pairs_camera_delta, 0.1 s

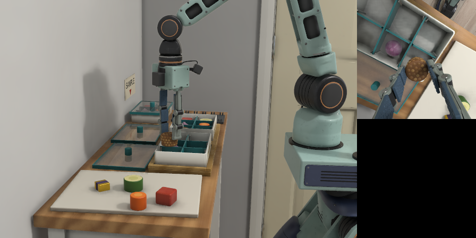R -23 29 1326, -1 97 24, 61 19 -77, 46. Base. Camera 459, 1 -97 -24

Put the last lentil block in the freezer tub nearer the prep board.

position x=+0 y=+12 z=+3 grip=-5
